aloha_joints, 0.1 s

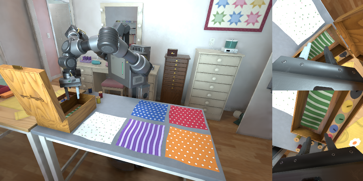R joints 125 -2 -113 91 -65 35 112, 500 3 197, 1 1 -100, 95 -32 1, 45. L joints 125 14 -121 92 -72 30 55, 556 168 196, 3 8 -100, 95 -32 0, 45. Torso joints 659. Base. Camera 730 960 590, -59 -69 -42, -77 63 3
[2.183, 0.246, -2.106, 1.613, -1.255, 0.527, 0.956, 0.41, 2.186, -0.042, -1.974, 1.580, -1.126, 0.603, 1.961, 0.41, 0.659, 0.000, 0.000, 0.000]

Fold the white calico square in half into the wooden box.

[2.202, 0.285, -2.104, 1.689, -1.225, 0.536, 1.158, 0.41, 2.195, -0.049, -2.016, 1.551, -1.094, 0.626, 1.783, 0.41, 0.660, 0.000, 0.000, 0.000]
